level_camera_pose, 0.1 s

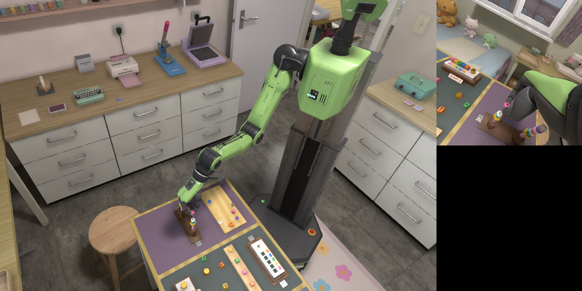R -54 968 628, 9 98 -15, -84 0 -55, 4, tips 15 33 124, 16 59 125, 7 45 64, -10 42 58. Base. Camera 1925, 3 70 71, 100 -5 0
R486742407509598485416500445004t500500500i500500500m500500500r500500500 B500500500

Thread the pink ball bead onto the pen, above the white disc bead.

R486744407509599486416500445000t501508498i501493498r500499501
